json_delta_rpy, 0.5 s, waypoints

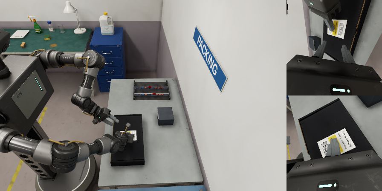R 637 13 84, 10 70 -71, 99 -13 1, 0. L 543 47 149, 71 -2 -70, -70 2 -71, 50. Base. Camera 769 -607 1086, -4 70 -71, 100 8 2

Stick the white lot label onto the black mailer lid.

{"right": {"position": {"x": -5.4, "y": -1.4, "z": -6.2}, "rotation": {"roll": 0.1, "pitch": 0.2, "yaw": 0.1}}, "left": {"position": {"x": -0.5, "y": 1.5, "z": 2.2}, "rotation": {"roll": 0.5, "pitch": 0.2, "yaw": -0.5}}, "base": {"forward": 0.1, "left": 0.0, "turn_left": 0.0}}
